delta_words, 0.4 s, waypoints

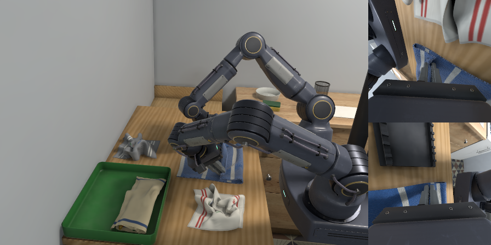R 169 674 1166, 62 75 23, 78 -61 -11, 3. L 140 673 958, 62 74 26, -78 61 11, 8. Base. Camera 706, 1 46 89, 100 -2 0

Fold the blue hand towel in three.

R down 1 tipaway 0 open 19 L right 0 tipaway 0 open 14 B500500500
